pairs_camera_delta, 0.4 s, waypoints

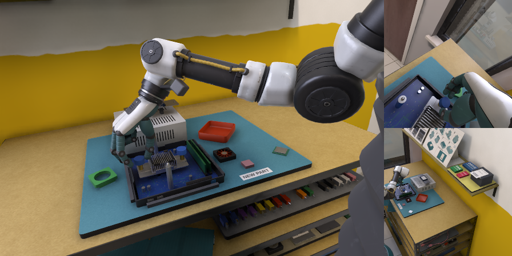R -125 69 553, 8 90 42, -88 26 -40, 28, tips 14 26 124, 24 69 125, 6 69 125, -10 41 64, -22 40 56. Base. Camera 356, -7 -90 -42

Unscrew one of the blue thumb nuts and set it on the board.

position x=+0 y=+0 z=+0 rotation rx=+3.7 ry=+45.4 rz=+21.5 grip=+1 thumb thumb_x=+0 thumb_y=-1 thumb_z=+0 index index_x=+0 index_y=+0 index_z=+0 middle middle_x=+0 middle_y=-1 middle_z=+0 ring ring_x=+0 ring_y=-1 ring_z=+2 little little_x=+0 little_y=+0 little_z=+2 | base forward=+0 left=+0 turn_left=+0.0
